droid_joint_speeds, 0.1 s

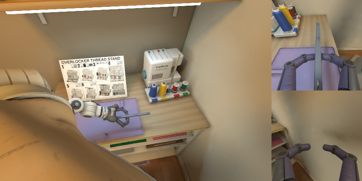R joints -39 -2 42 96 -42 20 92, 244 -421 131, 97 0 -26, 0 -100 1, 30, tips 0 -24 130, 0 23 130. L joints -29 40 0 97 -30 5 110, 304 324 85, 65 -50 -57, -61 -79 0, 11, tips 0 18 129, 0 -10 130. Torso joints 661. Base. Head 42 49. Camera 67 55 728, 49 44 -75, 67 -74 0

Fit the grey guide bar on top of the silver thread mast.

[-0.01, -0.01, 0.00, 0.01, 0.00, 0.01, 0.00, 0.76, 0.000, 0.000, 0.000, 0.000, 0.000, 0.000, -0.01, 0.00, 0.01, 0.00, 0.00, 0.01, 0.00, 1.00, 0.000, 0.000, 0.000, 0.000, 0.000, 0.000, 0.000, 0.000, 0.000, 0.00, 0.00, 0.00]
